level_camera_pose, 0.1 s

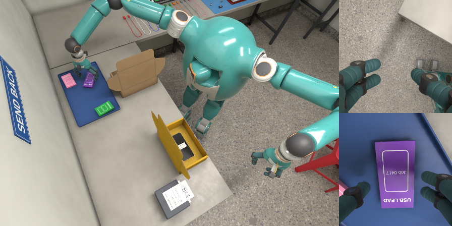R -434 911 729, -1 100 1, 100 1 -6, 68, tips 0 -43 146, 12 42 147, -12 42 146. L 409 766 182, -3 100 -4, -80 0 60, 40, tips 0 29 145, 12 -28 147, -12 -28 146. Base. Camera 956, 4 88 48, 100 -5 0
R391728432499600501600501494068t500500500i500500500m500500500 L602692295497600496420500560040t500500500i500500500m500500500 B500500500

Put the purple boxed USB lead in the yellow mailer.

R391733432498600501600502494069t500499500 L602691296497600495420500560040
